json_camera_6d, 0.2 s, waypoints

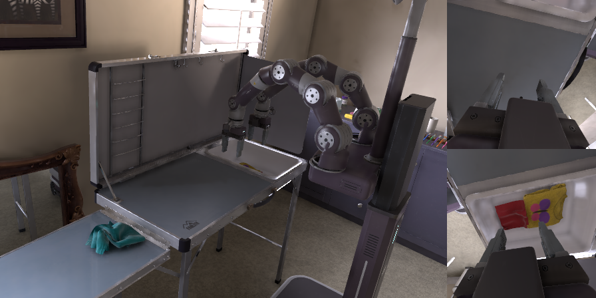R 163 -44 1913, -11 92 37, -81 -30 51, 66. L 36 11 1743, -11 92 37, 81 29 -50, 66. Base. Camera 1580, 11 -92 -37
{"right": {"position": [0.163, -0.044, 1.913], "rotation": [-0.580, 0.249, -0.776, -0.808, -0.299, 0.508], "gripper": 0.066}, "left": {"position": [0.036, 0.011, 1.743], "rotation": [0.572, -0.250, 0.782, 0.814, 0.295, -0.501], "gripper": 0.066}, "base": [0.000, 0.000, 0.000]}

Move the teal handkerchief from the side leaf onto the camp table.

{"right": {"position": [0.163, -0.044, 1.913], "rotation": [-0.580, 0.256, -0.773, -0.808, -0.301, 0.506], "gripper": 0.066}, "left": {"position": [0.036, 0.012, 1.743], "rotation": [0.573, -0.255, 0.779, 0.813, 0.294, -0.502], "gripper": 0.066}, "base": [0.005, 0.079, 0.000]}
